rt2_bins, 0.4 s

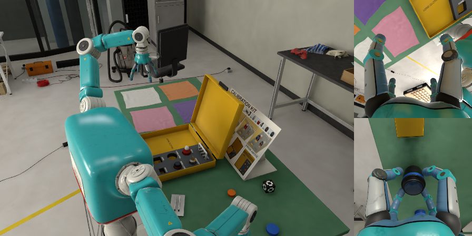R 277 -516 40, 0 0 -100, 82 57 0, 55, tips 0 -35 122, 34 0 122, 0 33 122, -34 0 122. L 349 334 358, 0 0 -100, 0 -100 0, 126, tips 0 73 123, 73 0 123, 0 -73 123, -73 0 123. Base. Camera -164 -861 952, 42 71 -56, 86 -52 -1

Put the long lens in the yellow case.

0 128 128 127 128 128 128 133 128 126 129 131 128 129 128 132 129 124 128 129 128 128 128 128 128 128 0 128 128 128 128 128 128 128 128 128 128 128 128 128 128 128
